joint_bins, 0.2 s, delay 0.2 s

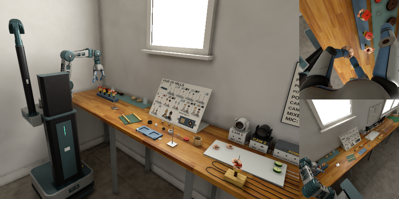R joints 96 -6 4 92 9 81 53, 21 -517 1101, -3 -4 -100, -89 -46 4, 13, tips 0 -17 157, 112 0 148, 0 15 157, -111 0 149. Torso joints 586. Base. Camera -1670 566 1558, 63 -70 -33, -74 -67 2

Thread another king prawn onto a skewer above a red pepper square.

128 128 128 128 129 128 128 0 128 128 128 128 128 128 128 128 128 128 128 128 128 129 128 128
